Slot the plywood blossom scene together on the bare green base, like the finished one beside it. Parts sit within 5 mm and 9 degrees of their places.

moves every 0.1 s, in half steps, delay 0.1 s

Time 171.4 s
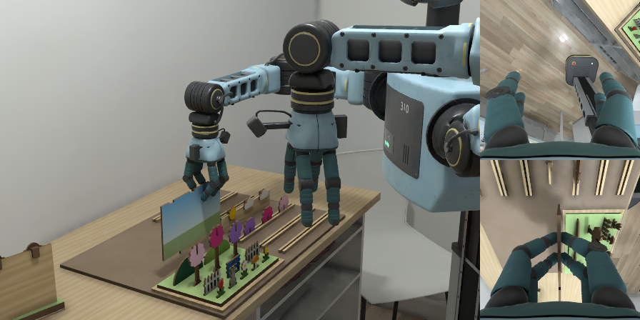C517 R481630605499600500586501449000t519492630i519506630m481505631r481492630e529572665 L525585477500600500488500599112t519566631i519434631m481434631r481566631e596532447

R508522464
R504518485
hold
hold
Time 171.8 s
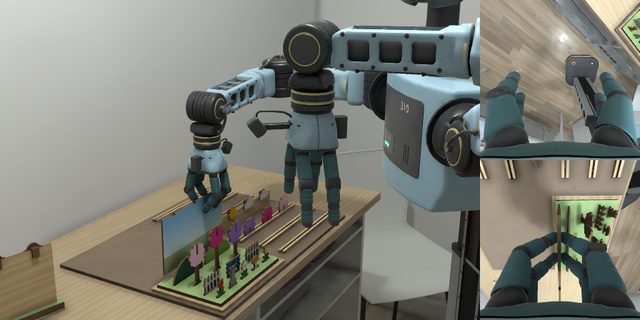C517 R482633597500600500586500449000t519492630i519506630m481505631r481492630e526573660 L525585477500600500488500599112t519566631i519434631m481434631r481566631e596532447

Rt500523486r500535472
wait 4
R503500504
hold
hold
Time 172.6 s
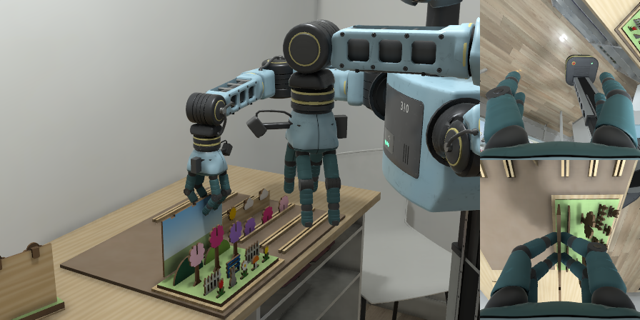C517 R482634597499600500586500449000t519492630i519506630m481506631r481492630e526573660 L525585477500600500488500599112t519566631i519434631m481434631r481566631e596532447

hold
R502498502
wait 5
R502500500496500501500
R504502499494500501500
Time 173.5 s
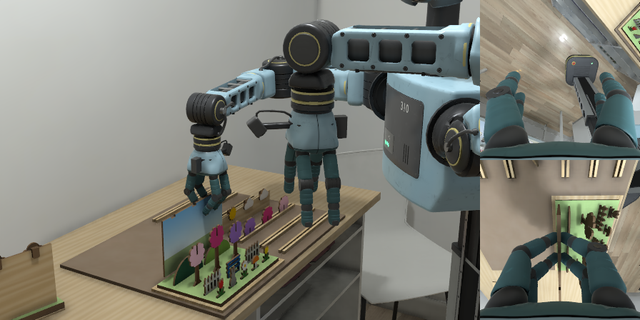C517 R482634597499600500586500449000t519492630i519506630m481506631r481492630e526573660 L525585477500600500488500599112t519566631i519434631m481434631r481566631e596532447

R504504501494500501500
R504504501
R502506502
hold
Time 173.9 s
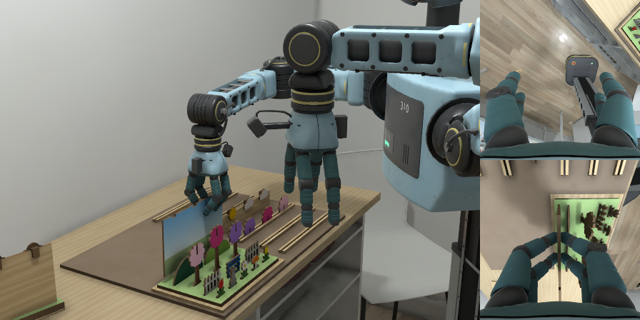C517 R482634597499600497586499449000t519492630i519506630m481506631r481492630e527574661 L525585477500600500488500599112t519566631i519434631m481434631r481566631e596532447

R502506500
R502504500
hold
hold
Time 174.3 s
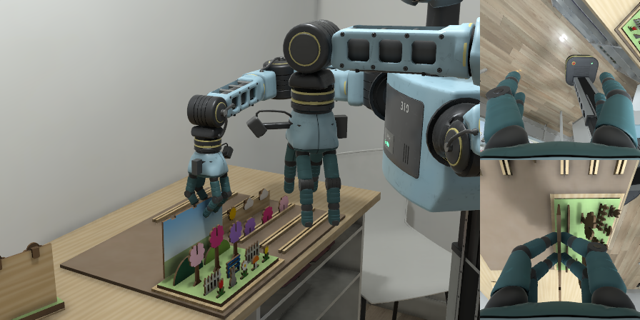C517 R482635597499600497586499449000t519492630i519506630m481506631r481492630e527574661 L525585477500600500488500599112t519566631i519434631m481434631r481566631e596532447

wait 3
R502500502
R502498502
hold
R504498501
hold
R504500499
R502502500m500464470
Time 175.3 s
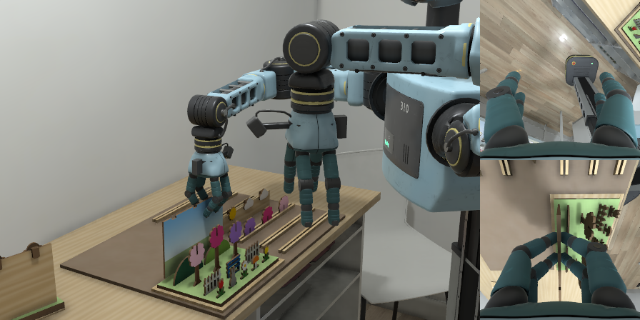C517 R482635597499600497586499449000t519492630i519506630m481506631r481492630e527574661 L525585477500600500488500599112t519566631i519434631m481434631r481566631e596532447

hold
R502502502
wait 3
R500502500
R500506498
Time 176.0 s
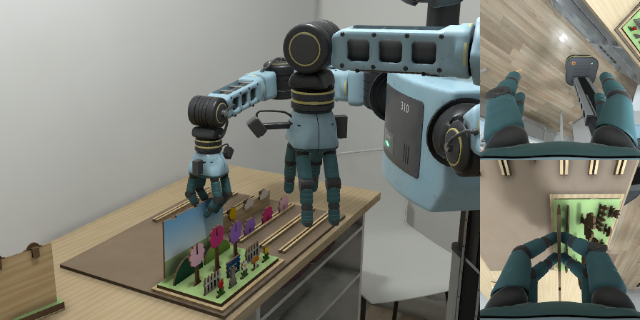C517 R482635597499600497586499449000t519492630i519506630m481505630r481492630e527574661 L525585477500600500488500599112t519566631i519434631m481434631r481566631e596532447

R500508498502500500500
R500510498
R500510498504500497500
R500512498
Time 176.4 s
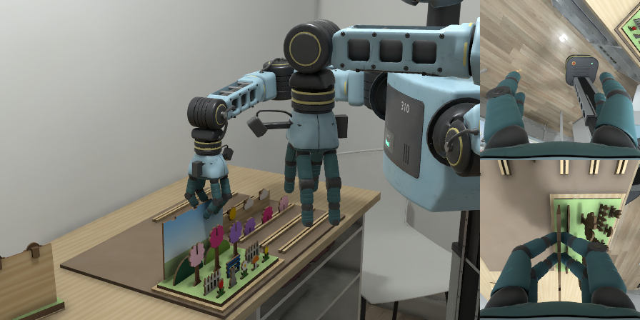C517 R482636597499600498586499449000t519492630i519506630m481505630r481492630e526574661 L525585477500600500488500599112t519566631i519434631m481434631r481566631e596532447

R500512498
R499512496
hold
R499500496500500500500
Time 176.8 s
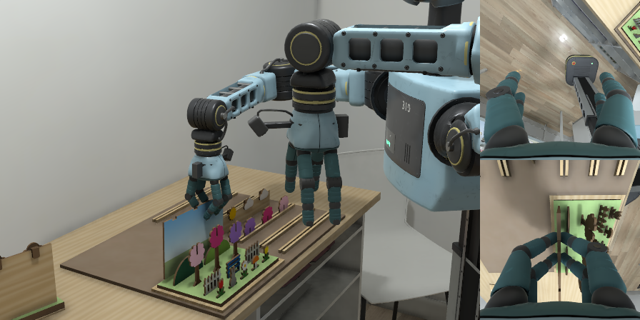C517 R482637597500600498586499449000t519492630i519506630m481505630r481492630e526575660 L526584477500600500488500599112t519566631i519434631m481434631r481566631e596532447

R499498496
hold
hold
hold
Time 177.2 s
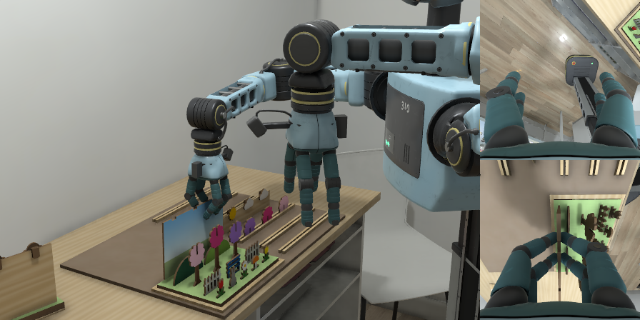C517 R482636597500600498586499449000t519492630i519506630m481505630r481492630e526575660 L525585477500600500488500599112t519566631i519434631m481434631r481566631e596532447

hold
R499502494502500500500
R499504492
R499506492
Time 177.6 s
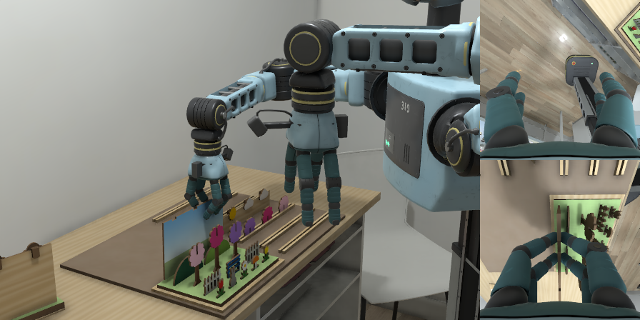C517 R482636597500600498586499449000t519492630i519506630m481505630r481492630e526575660 L525584477500600500488500599112t519566631i519434631m481434631r481566631e596532447

R499508492502500500500
R499510492
R497512492
hold
R497514494t500524485m500465472r500535474
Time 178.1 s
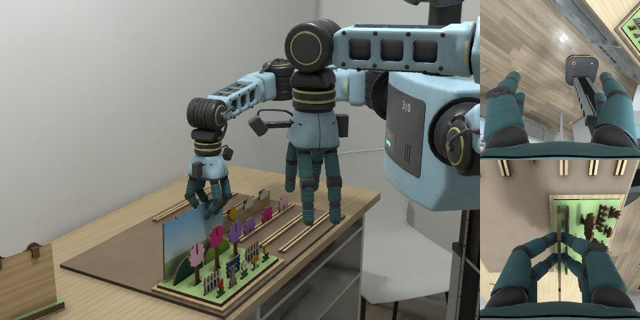C517 R482636597500600499586500449000t519492630i519506630m481505630r481492630e525575659 L526584477500600500488500599112t519566631i519434631m481434631r481566631e595532447

hold
R498500498
R497500494
hold
